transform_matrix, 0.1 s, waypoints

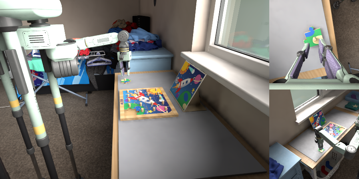R 520 327 68, 0 0 -100, -95 33 0, 26. Base. Camera 472 -826 452, 9 91 -41, 99 -11 -3
matrix: -0.325 -0.946 0.003 0.520 -0.946 0.325 -0.001 0.327 0.000 -0.004 -1.000 0.068; gripper: 0.026
base: 0.000 0.000 0.000

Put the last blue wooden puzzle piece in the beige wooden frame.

matrix: -0.332 -0.943 -0.004 0.518 -0.943 0.332 0.000 0.320 0.001 0.003 -1.000 0.059; gripper: 0.022
base: 0.000 0.000 0.001
